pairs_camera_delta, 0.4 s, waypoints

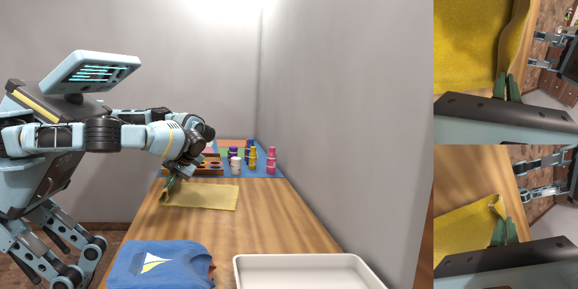R -182 154 1089, -48 79 38, -85 -53 1, 6. L -160 126 1233, -52 84 14, -85 -53 0, 6. Base. Camera 455, 2 -98 -22

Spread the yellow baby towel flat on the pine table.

R: position x=-1 y=+2 z=+0 rotation rx=-0.1 ry=-0.1 rz=+0.5 grip=+1 | L: position x=+0 y=+2 z=+0 rotation rx=+0.0 ry=+0.0 rz=+0.1 grip=+1
